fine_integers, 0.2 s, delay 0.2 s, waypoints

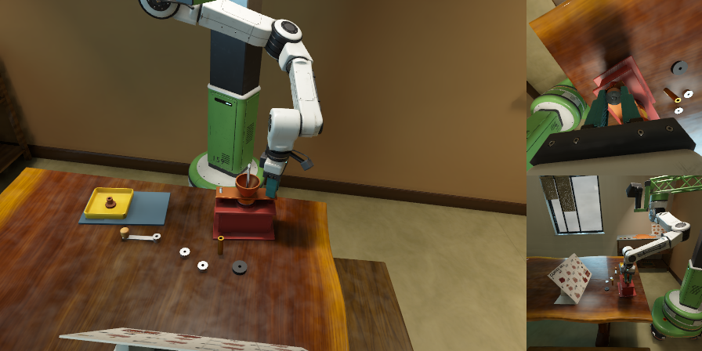R 404 458 150, 0 0 -100, 98 20 0, 25. Base. Camera 1128 752 800, -72 -33 -61, -49 87 11
40433,45814,15011,-19827,-24369,37,2524,0,0,0

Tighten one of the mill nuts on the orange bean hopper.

40471,45831,15040,-19945,-24277,25,4224,4,-2,3
